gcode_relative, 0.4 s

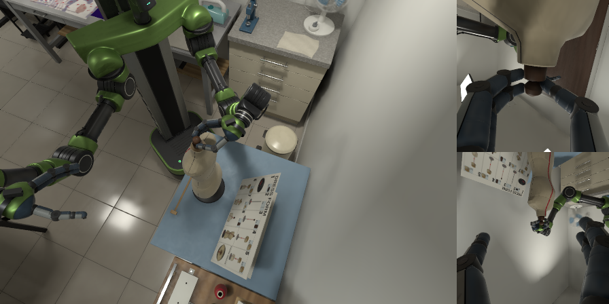R 554 -486 1328, 23 85 -47, -97 22 -9, 126, tips 0 -73 146, 12 72 147, -12 71 147. L 601 -133 1270, -35 -91 -22, 94 -35 0, 19, tips 0 18 144, 12 -19 146, -12 -16 146. Base. Camera 928 -275 1921, -33 27 -91, 62 79 1

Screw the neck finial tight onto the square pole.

T1 G91 G1 X0.0 Y-0.3 Z-0.1
T2 G91 G1 X4.7 Y-1.5 Z0.0 A0.0 B0.1 C-22.7 S3.8
